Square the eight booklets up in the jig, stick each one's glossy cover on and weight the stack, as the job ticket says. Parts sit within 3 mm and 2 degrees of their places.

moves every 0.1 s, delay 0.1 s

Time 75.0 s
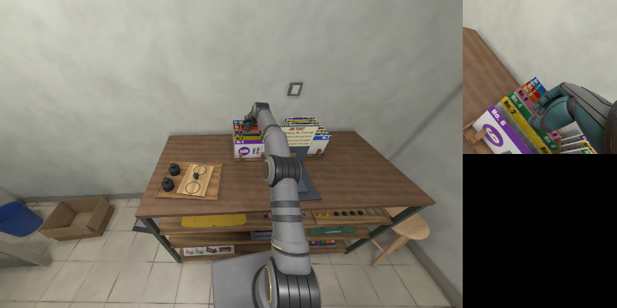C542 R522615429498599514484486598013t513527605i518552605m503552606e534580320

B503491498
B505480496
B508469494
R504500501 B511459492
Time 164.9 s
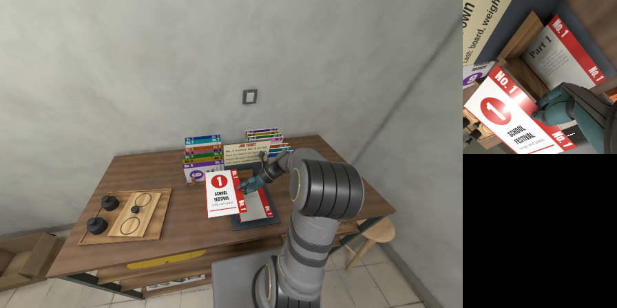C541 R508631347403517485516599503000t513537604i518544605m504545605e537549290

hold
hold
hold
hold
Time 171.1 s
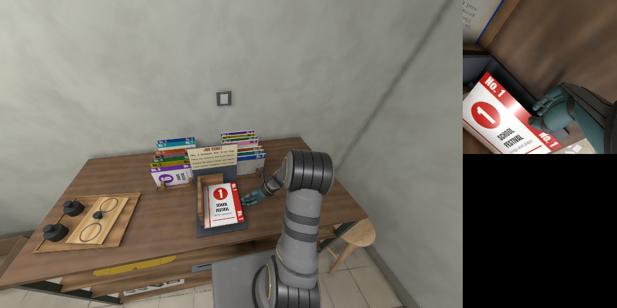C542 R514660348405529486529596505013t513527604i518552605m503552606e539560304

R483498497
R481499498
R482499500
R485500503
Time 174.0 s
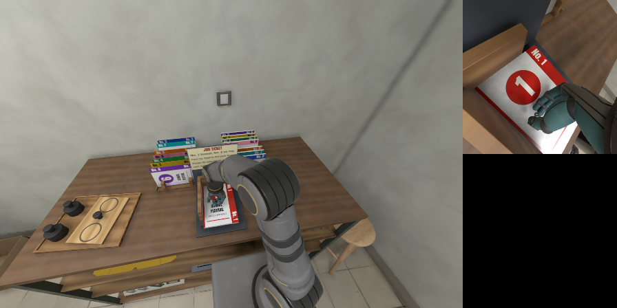C542 R477658345443582491581558514011t513527604i518552605m503550605e515555291

Ri500502501
Rm500507502
Ri500504501m500508503
Ri500505502m500510504
R498504500i500506502m500511504
R498496500i500506502m500512505
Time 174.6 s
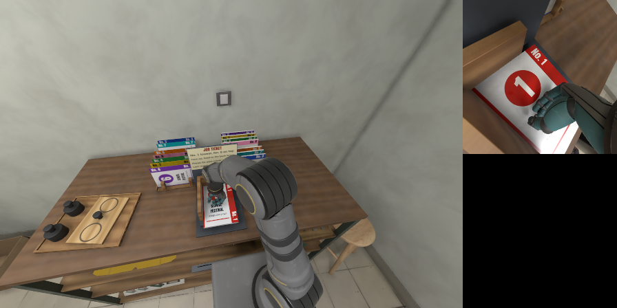C542 R482663345444582491581557515008t513527604i518549604m504546603e520560291

R499485500i500507502m500512505
R501473501499499500500m500512504
R506462504500498500500i500501500m500506501
R515457509500495498500i500498499m500496498
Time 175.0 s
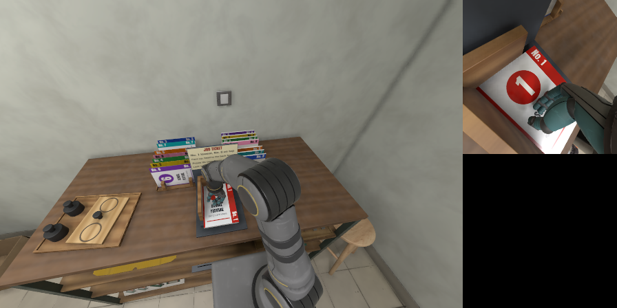C542 R479658347444582491581557514017t513527604i518555606m503558608e518558292

R526457517501491496500i500497499m500493498
R540459526502486493500
R552460535503481490500m500497499
R561462541504478488500
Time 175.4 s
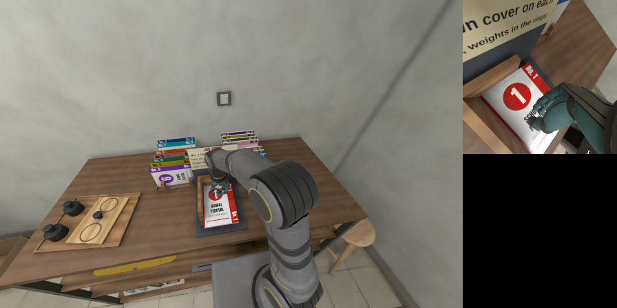C542 R483642349448584487582554521014t513526604i518553605m503553606e520552286

R565464545505475487500
R564468550507474486500
R560472555508473486500
R551478559510472486500
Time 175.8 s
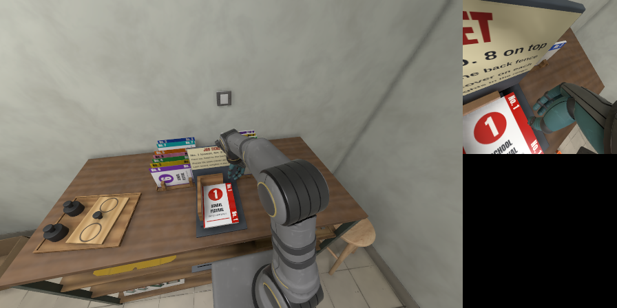C542 R503630363464591481579541544013t513526604i518552605m504552605e523552287

R540482562512472486500
R527487564514472486500
R515490565515472487500
R504493566517472488500
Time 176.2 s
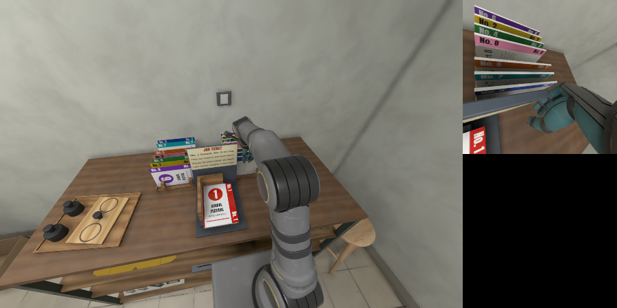C542 R518624382484597483567523571013t513526604i518552605m504552605e524555294

R496496566518472489500
R491499565519472491500
R489501563520472492500
R488502562521473494500
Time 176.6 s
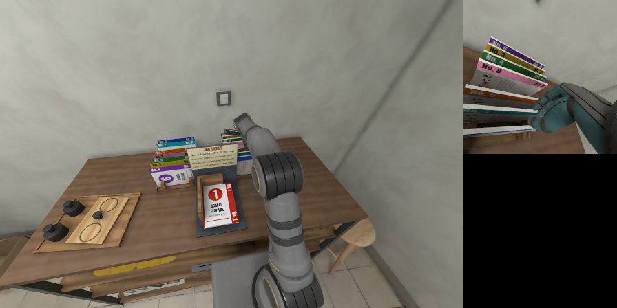C542 R519622403500600499544502590013t513526604i518552605m504552605e522560303

R487503561521473495500
R486504561521473497500
R486505559521473499500
R488505554520475500500
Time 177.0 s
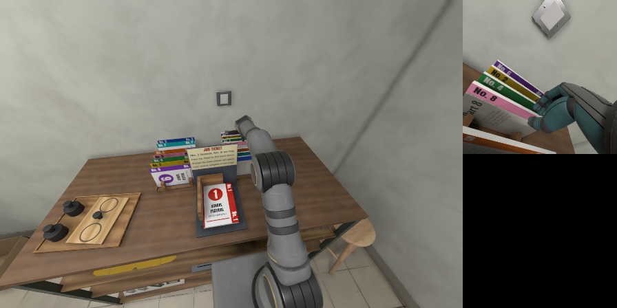C542 R516623423504598520515479597013t513526604i518552605m504552605e524567312

R490504547518478502500
R492503537515483502500
R495501527511488503500
R497500516507493502500
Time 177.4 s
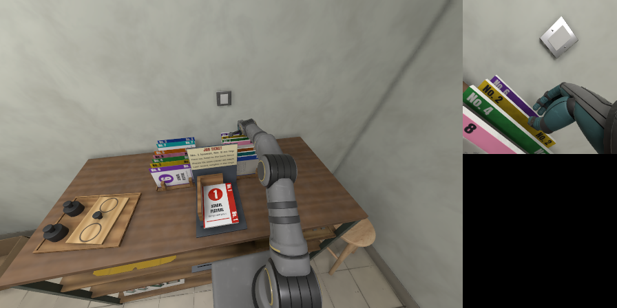C542 R512625439497592538491461592013t513526604i518552605m504552605e531578321

hold
hold
hold
hold
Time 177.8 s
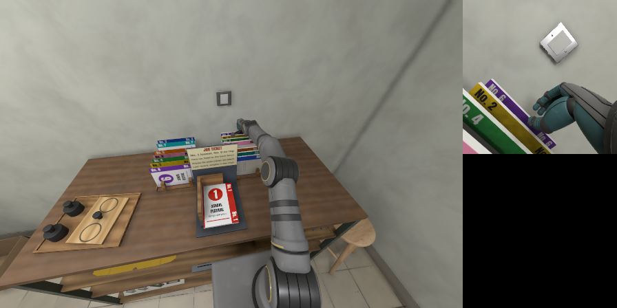C542 R511625443493590544486456589013t513526604i518552605m504552605e534583324

R500503501497500500500
R500506501493500499500
R500509502490500499500
R499512502488500499500
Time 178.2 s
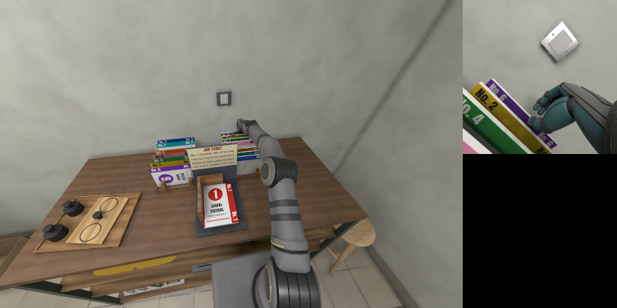C542 R511625444494591541486458590013t513526604i518552605m504552605e534584325

R500515501489500499500
R500518500492500499500
R501520500
R500519500
